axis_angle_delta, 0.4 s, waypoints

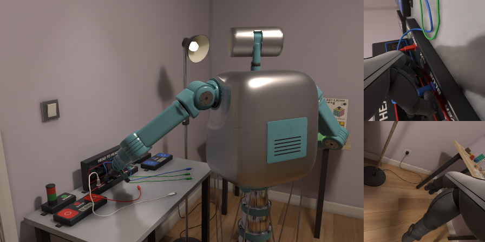R 367 -360 -12, 0 0 -100, 100 0 0, 96, tips 15 -12 123, 21 106 124, 4 106 125. L 491 549 38, 41 65 -64, -82 57 5, 22, tips 17 -21 106, 16 -73 108, 6 -44 75. Base. Camera -921 712 657, 90 -37 -23, -38 -92 -1

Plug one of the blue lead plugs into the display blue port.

right position: 0.0 0.0 0.0; thumb: 0.0 0.0 0.0
left position: 0.1 0.1 -0.6; rotation: -0.69 -0.72 -0.10 0.2; gripper: 2.2; thumb: 0.0 0.0 0.0; index: 0.0 0.0 0.0; middle: 0.0 0.0 -0.1
base: 0.0 0.0 0.0
